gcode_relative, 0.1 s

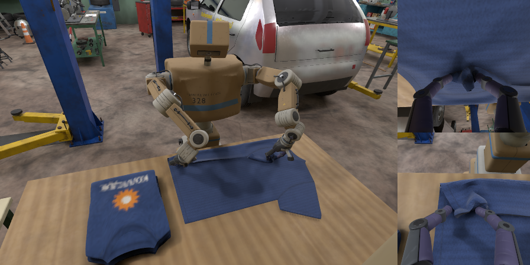R 351 -214 811, -59 0 -80, 0 100 0, 45, tips 0 -31 146, 0 31 146. L 429 251 815, -34 0 -94, 0 -100 0, 45, tips 0 31 146, 0 -30 147. Base. Camera 1132 -354 1574, -78 22 -59, 26 96 2

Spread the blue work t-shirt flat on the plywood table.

T1 G91 G1 X2.4 Y-1.5 Z0.6 A0.0 B-1.0 C0.0 S45.1
T2 G91 G1 X3.4 Y-0.1 Z-0.4 A-0.2 B-0.9 C0.0 S44.7
